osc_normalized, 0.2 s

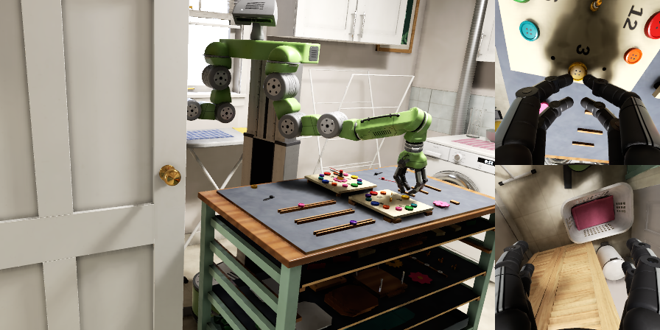R 477 -338 80, 0 0 -100, 49 87 0, 126, tips 18 -74 147, 18 74 147, -18 74 147, -18 -74 147. L -13 746 66, -14 1 -99, -7 -100 0, 12, tips 19 14 146, 18 -14 147, -18 -13 147, -18 13 147. Base. Camera 1427 1282 522, -71 -65 -27, -69 72 6

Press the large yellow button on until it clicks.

[0.000, 0.000, 0.000, 0.000, 0.000, 0.000, -1.00, 0.000, 0.000, 0.000, 0.000, 0.000, 0.000, 0.000, 0.000, 0.000, 0.000, 0.000, 0.000, 0.001, -0.001, -0.005, 0.000, 0.000, 0.000, 0.93, 0.001, -0.015, 0.000, 0.000, 0.015, 0.000, 0.000, 0.017, 0.000, 0.000, -0.017, 0.000, 0.000, 0.000, 0.000]
